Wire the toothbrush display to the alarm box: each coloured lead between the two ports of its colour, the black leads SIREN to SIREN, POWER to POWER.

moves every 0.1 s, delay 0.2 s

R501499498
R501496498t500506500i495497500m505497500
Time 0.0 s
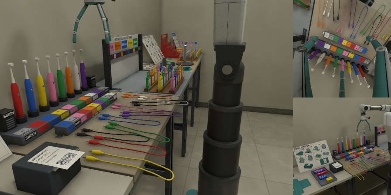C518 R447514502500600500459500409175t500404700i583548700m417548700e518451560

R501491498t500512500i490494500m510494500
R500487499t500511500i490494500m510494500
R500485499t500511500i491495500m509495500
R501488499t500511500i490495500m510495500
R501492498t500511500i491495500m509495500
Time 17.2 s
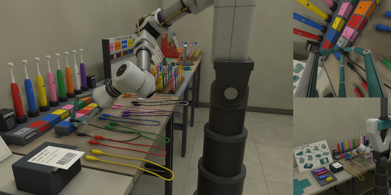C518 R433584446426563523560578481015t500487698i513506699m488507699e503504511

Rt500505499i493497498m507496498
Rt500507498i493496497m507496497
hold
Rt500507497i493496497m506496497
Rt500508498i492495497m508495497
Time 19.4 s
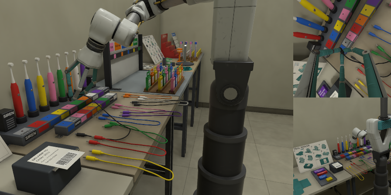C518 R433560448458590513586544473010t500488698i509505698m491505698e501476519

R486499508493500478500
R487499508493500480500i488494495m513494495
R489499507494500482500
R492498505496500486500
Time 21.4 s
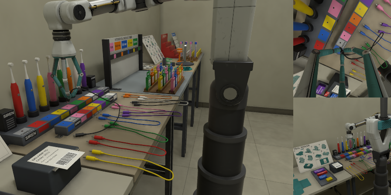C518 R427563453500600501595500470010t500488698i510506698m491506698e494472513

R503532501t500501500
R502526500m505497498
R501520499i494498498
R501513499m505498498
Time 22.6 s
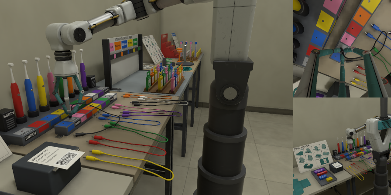C518 R425578454500600499595500470010t500487699i509506698m492506698e493480510

R504500498
hold
R503500499i498497499m502498499
R500500499
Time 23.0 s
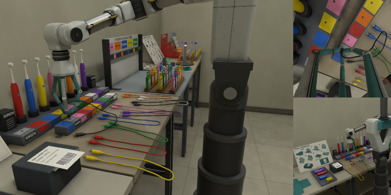C518 R424578454500600499595500470010t500487699i508506698m492506697e493480510

hold
Rm501499500
hold
hold
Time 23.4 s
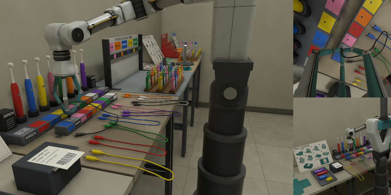C518 R424578454500600500595500470010t500487699i509506698m492506697e493480510

Rt500507498i492494497m507495497
R501500499t500514495i484489492m515490493
R502501498t500516494i481487491m518488491
R503503498m517489492
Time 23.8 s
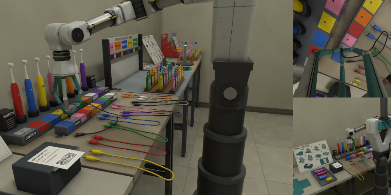C518 R424578454500600500595500470007t500488698i508505697m493505697e493480510

R503503500m516489492
R501504502
R499503501
R498503499
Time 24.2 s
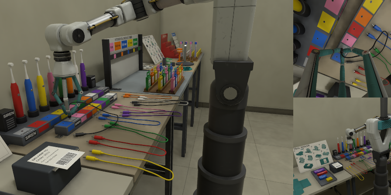C518 R425579455500600500595500470007t500488698i508505697m494505697e493480510

R499503496
R500503495
R502503497i483486491m515488493
R502503499
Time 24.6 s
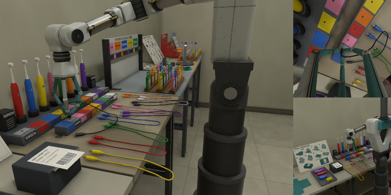C518 R424579454500600500595500470007t500488698i508505697m494505696e493481510

R502503500
hold
R501501500
R501500499
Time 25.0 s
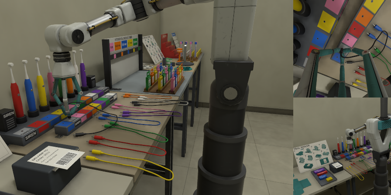C518 R424579454500600500595500470007t500487698i507504697m494504696e493481510

hold
R501500499t500517494i484487492m514489493
hold
hold
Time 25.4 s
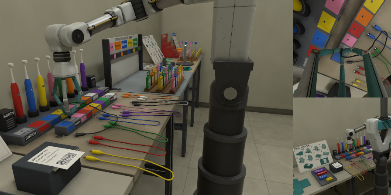C518 R424579454500600500595500470007t500487698i508504697m494504696e493481510

R501499499t500509497i492493496m507494497
Rt500499500i500500501m501500500
Ri501500500m499500500
R500499500m499500500
hold
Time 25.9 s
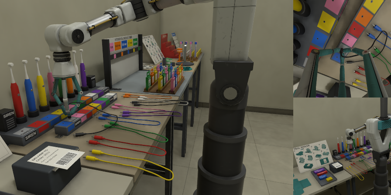C518 R424579454500600500595500470009t500485699i509505698m493505697e493481510

R500498500
R501493499
R501489499
R501486499
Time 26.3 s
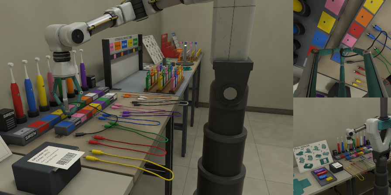C518 R424579455500600499595500470011t500485699i509505697m492505697e493480510

R501488499i499499499m501499499
R500491499i498499499
Ri501501501m498501501
Rt500499501i504502502m495503502
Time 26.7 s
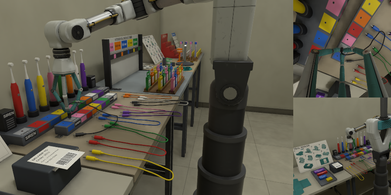C518 R424575455500600499596500470009t500486698i509505697m493504696e493479511

R501499498t500500501i503502503m497502503
Rt500503501i499500502m500500502
Rt500504500i497498501m502499501
Rt500505500i495497500m504498500
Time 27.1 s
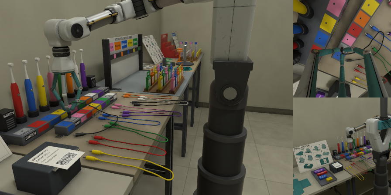C518 R424575455500600500595500470014t500487699i511507700m489506699e493478511

Rt500505500i495497500m504498500
Rt500501500i499499499m504498500
Rt500499500m504497500
Ri500499499m504497500
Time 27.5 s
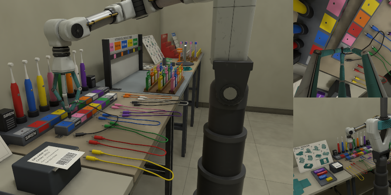C518 R424575455500600500595500470005t500491700i508505700m493504699e493478511

Rt500505498i494496498m503498498
Rt500510497i488494496m507496496
Rt500510497
Ri489493496m508496497
